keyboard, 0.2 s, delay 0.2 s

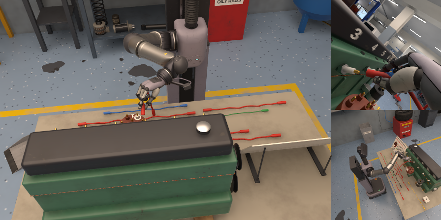R -106 757 750, -42 78 -46, -67 -61 -43, 0, tips 20 35 104, 18 57 107, 5 28 62, -8 29 82. Base. Camera 1102, -3 72 69, 100 4 0

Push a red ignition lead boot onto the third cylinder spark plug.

-
